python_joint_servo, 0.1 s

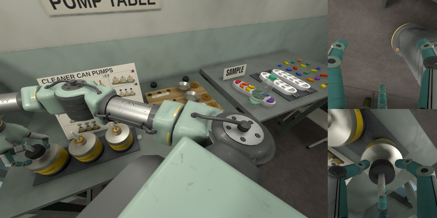R joints 87 -14 -84 42 -134 113 126, 574 115 115, 0 0 -100, 29 96 0, 59, tips 0 -37 146, 33 19 147, -33 20 147. L joints 98 84 -83 135 -122 125 -63, 301 384 188, 0 0 -100, 33 -95 0, 142, tips 0 82 147, 71 -41 147, -71 -41 147. Torso joints 445. Base. Head -50 48. Camera 76 -57 566, 43 -52 -74, -77 -64 0
right.servo_j([1.527, -0.239, -1.465, 0.738, -2.335, 1.971, 2.196])
right.gripper.move(0.059)
right.move_thumb(0.000, -0.037, 0.146)
right.move_index(0.033, 0.019, 0.147)
right.move_middle(-0.033, 0.020, 0.147)
left.servo_j([1.715, 1.470, -1.443, 2.353, -2.132, 2.182, -1.101])
left.gripper.move(0.142)
left.move_thumb(0.000, 0.082, 0.147)
left.move_index(0.071, -0.041, 0.147)
left.move_middle(-0.071, -0.041, 0.147)
torso.move(0.445)
base.move(0.000, 0.000, 0.000)
head.move(-0.877, 0.836)

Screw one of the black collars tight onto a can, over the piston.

right.servo_j([1.554, -0.239, -1.537, 0.732, -2.234, 1.924, 1.598])
right.gripper.move(0.060)
right.move_thumb(0.000, -0.038, 0.146)
right.move_middle(-0.032, 0.019, 0.147)
